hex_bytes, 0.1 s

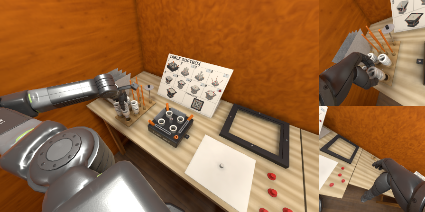R 456 184 -5, 0 100 0, 72 0 69, 96, tips 15 -12 123, 21 106 124, 4 106 125, -13 107 122, -28 104 102. L -200 451 484, 1 100 0, 13 0 -99, 35, tips 15 -21 124, 23 -71 125, 6 -71 125, -10 -40 59, -21 -39 53. Base. Head 46 42. Camera 1397, -2 69 72, 100 2 0

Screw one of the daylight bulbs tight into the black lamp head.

80080080080080080000080080080080080080080080080080080080080080080087681370B8008017E3CA77FF7E68007F580D8008018108008017F47F9800800800800800800800800
